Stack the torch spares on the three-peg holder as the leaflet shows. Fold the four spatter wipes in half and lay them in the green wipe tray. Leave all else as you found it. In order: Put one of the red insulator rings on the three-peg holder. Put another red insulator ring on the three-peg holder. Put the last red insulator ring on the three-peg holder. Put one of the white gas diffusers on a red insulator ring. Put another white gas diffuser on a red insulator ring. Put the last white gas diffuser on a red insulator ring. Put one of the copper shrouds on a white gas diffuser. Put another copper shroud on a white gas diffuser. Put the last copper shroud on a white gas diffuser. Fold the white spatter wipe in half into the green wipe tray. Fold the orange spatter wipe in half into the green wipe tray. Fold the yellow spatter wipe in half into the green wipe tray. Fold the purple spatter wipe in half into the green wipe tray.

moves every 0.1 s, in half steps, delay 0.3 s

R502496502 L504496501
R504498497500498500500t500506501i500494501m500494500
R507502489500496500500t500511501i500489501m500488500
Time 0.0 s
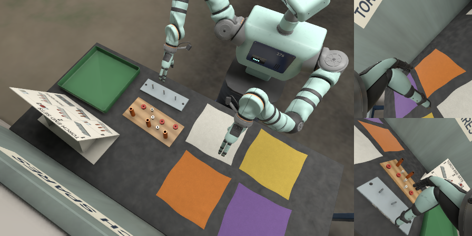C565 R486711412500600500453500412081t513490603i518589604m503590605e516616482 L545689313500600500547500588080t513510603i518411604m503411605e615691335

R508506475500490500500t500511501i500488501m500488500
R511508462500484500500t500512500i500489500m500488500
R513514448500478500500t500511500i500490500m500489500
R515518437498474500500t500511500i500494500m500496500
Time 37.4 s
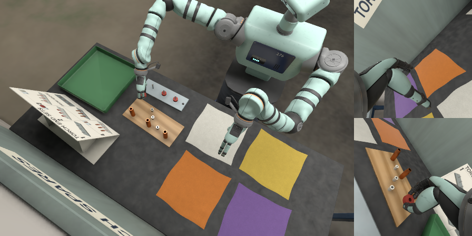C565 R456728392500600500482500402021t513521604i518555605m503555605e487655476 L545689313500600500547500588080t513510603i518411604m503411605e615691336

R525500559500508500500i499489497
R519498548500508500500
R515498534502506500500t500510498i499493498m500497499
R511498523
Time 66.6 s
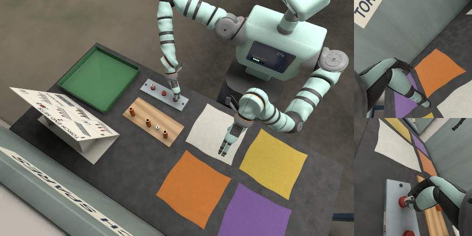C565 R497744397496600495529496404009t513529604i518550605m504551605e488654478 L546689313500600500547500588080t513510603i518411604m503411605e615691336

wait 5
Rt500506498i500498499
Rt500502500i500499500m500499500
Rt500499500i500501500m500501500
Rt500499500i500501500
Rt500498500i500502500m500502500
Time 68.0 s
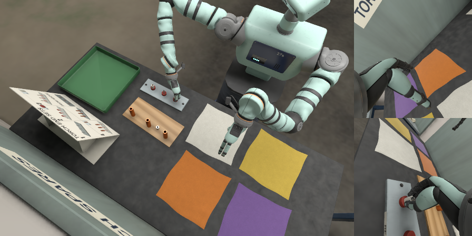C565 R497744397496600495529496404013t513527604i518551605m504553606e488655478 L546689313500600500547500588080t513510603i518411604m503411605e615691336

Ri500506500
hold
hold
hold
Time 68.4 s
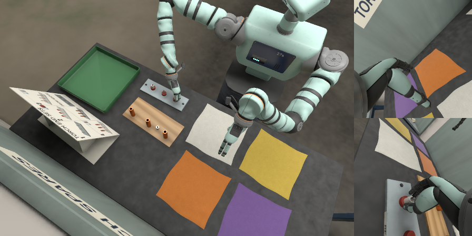C565 R497744397496600495529496404026t513521605i518558605m504559606e488655478 L546689313500600500547500588080t513510603i518411604m503411605e615691336

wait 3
R502490500
R502482500
R504472501
R504464501
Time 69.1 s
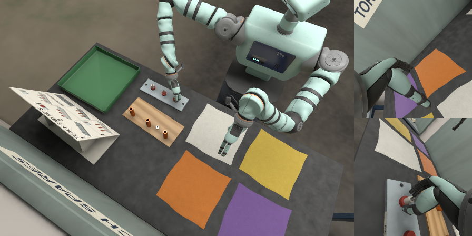C565 R497744397496600495529496404033t512517604i518562605m504562606e488655478 L546689313500600500547500588080t513510603i518411604m503411605e615691336

R504452499
R501442496
R494446485502504500500
R488454469502508498500
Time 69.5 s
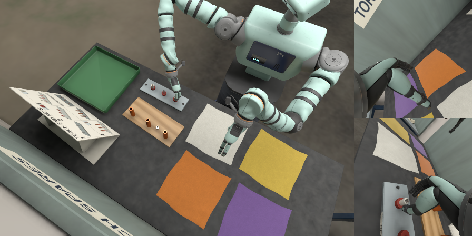C565 R497737397496600495529496404033t512517604i518562605m504562606e489651479 L546689313500600500547500588080t513510603i518411604m503411605e615691336

R477472451502514498500
R469486436500520498500
R464494430500522498500e470554460
R464496428502522500500e471554452
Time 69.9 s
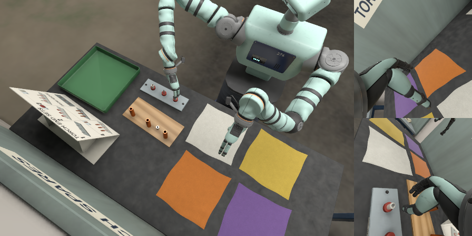C565 R494727392497600496525497403033t512517604i518562605m504562606e491646479 L546689313500600500547500588080t513510603i518411604m503411605e615691336

R465496426502522500500e474552445
R465496426500522500500e479546436
R463496426500520500500e483544438
R464498428500520500500
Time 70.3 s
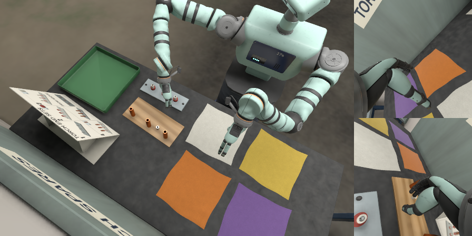C565 R486726376499600498509499400033t512517604i518562605m504562606e485657471 L545689313500600500547500588080t513510603i518411604m503411605e615691336

R468508434502522500500
R474518445500520500500
R483536464500512502500
R491554481
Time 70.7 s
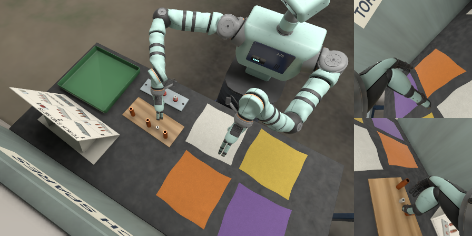C565 R477726360500600500493500400033t512517604i518562605m504562606e481667458 L545689313500600500547500588080t513510603i518411604m503411605e615691336

R497560492
R502558500
R504548501498500500500
R504536501
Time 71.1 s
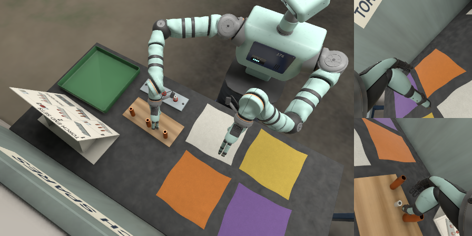C565 R474736353500600501486501401033t512517604i518562605m504562606e480674448 L546689313500600500547500588080t513510603i518411604m503411605e615691336

R502526502
R502516502
hold
hold
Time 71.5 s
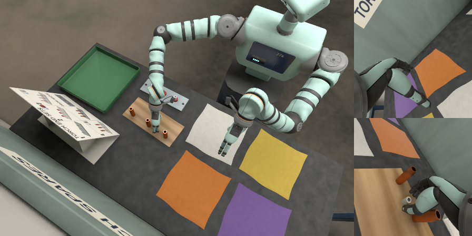C565 R474747353500600500486500401033t512517604i518562605m504562606e481681447 L545689313500600500547500588080t513510603i518411604m503411605e615691336

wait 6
Rt500506500i500496500m500494499
Rt500511500i500490500m500488499
Rt500513500i500489500m500487500
Rt500506500i500493500m500498500
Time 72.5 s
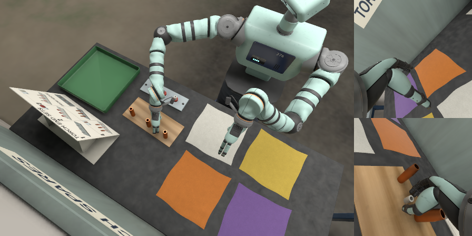C565 R474748353500600500486500401033t512517604i518562605m504562606e481682446 L545689313500600500547500588080t513510603i518411604m503411605e615691336

Rt501505498m500499499
Rt501509497i500495498m500498498
Rm500496499
Rt500503500i500497499m500498500
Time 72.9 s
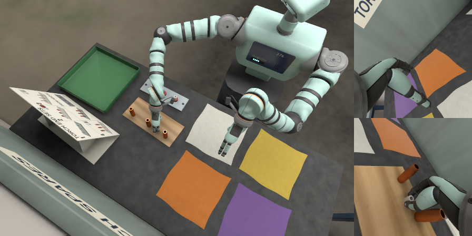C565 R474748353500600500486500401012t513527605i518552605m504551606e481682446 L545689313500600500547500588080t513510603i518411604m503411605e615691336

Rt500504499i499497499
Rt500505499i499496499m500498500
Rt501506498m500498499
Rt501507498i500495499m500497499
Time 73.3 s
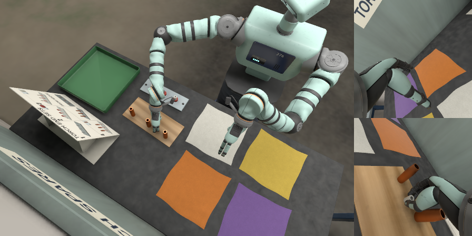C565 R474748353500600500486500401010t513529604i518552605m503551605e481682446 L545689313500600500547500588080t513510603i518411604m503411605e615691336

hold
R502494500
R502488500
R504478501
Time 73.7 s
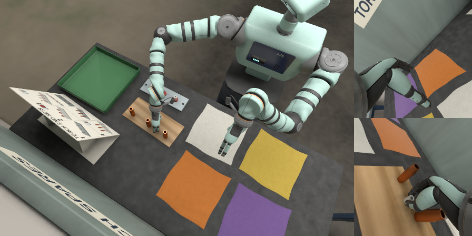C565 R474748353500600500486500401010t513529604i518552605m503551605e481682446 L545689313500600500547500588080t513510603i518411604m503411605e615691336

R504468501
R502458502
R502446502
R505440505
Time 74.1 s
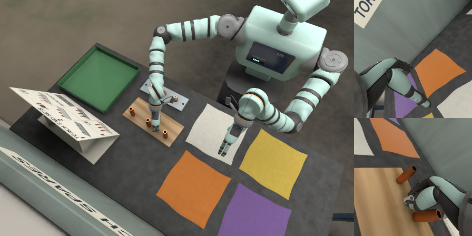C565 R474746353500600500486500401010t513529604i518551605m503551605e481681447 L545689313500600500547500588080t513510603i518411604m503411605e615691336

R506440513
R506450527500498500500
R508464541500494500500
R510478555500492500500t500507498i500495498m500497499
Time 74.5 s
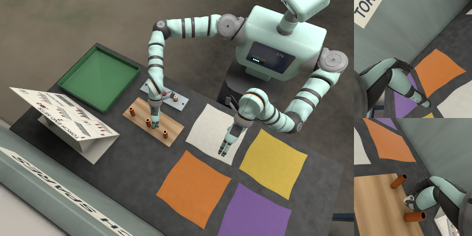C565 R474736353500600500486500401010t513529604i518551605m503551605e480675449 L545689313500600500547500588080t513510603i518411604m503411605e615691336

R511488565500490500500t501509498i499494498
R512496573500490500500t501510497i499493498m500496499
R513500575500492502500
R513500575500492500500m501495498
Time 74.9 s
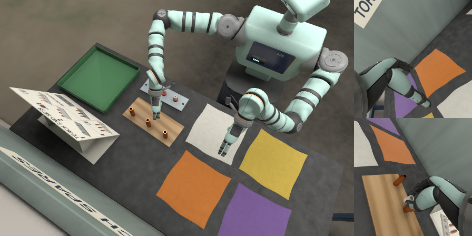C565 R475728364500600499490499400009t513529604i518551605m503550605e481668457 L545689313500600500547500588080t513510603i518411604m503411605e615691336

R513500575500490500500t501510497
R511500575500490500500
R511500575500492500500
R512498571500492500500
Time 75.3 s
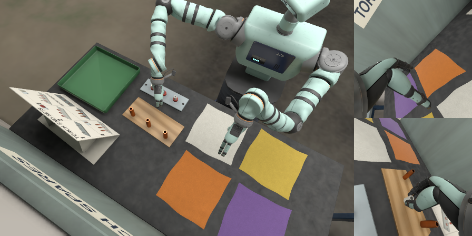C565 R477728380499600499497499400009t513529604i517551605m503550605e484659470 L546689313500600500547500588080t513510603i518411604m503411605e615691336

R511498565500492500500
R510500557500492502500
R508500545500494502500t500509497i500494498m500496498
R507498533500496500500t500507498i500495499m500497499
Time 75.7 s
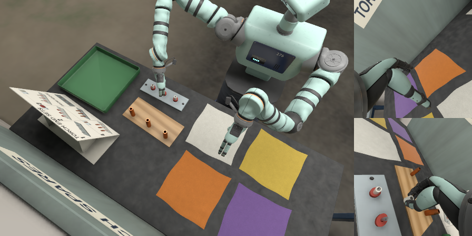C565 R479729396499600498504498400009t513529604i517551605m504550605e491647479 L546689313500600500547500588080t513510603i518411604m503411605e615691336

R505496523
R504496516502496500500
Ri500495498
R502498502500500500500
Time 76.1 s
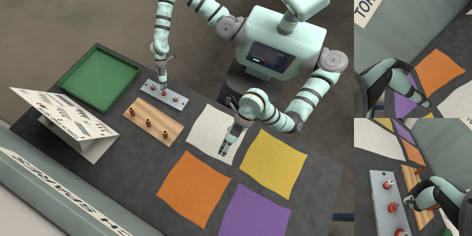C565 R481729405498600498507498400009t513529604i518551605m504550605e496640483 L546689313500600500547500588080t513510603i518411604m503411605e615691336

hold
hold
hold
hold
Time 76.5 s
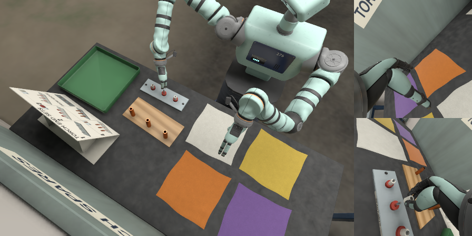C565 R481729407498600498508498400009t512529604i518551605m504550605e496640484 L546689313500600500547500588080t513510603i518411604m503411605e615691336

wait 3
R502498500
R502502500
R502506502
R502510502498500502500
R502514500
R504516499
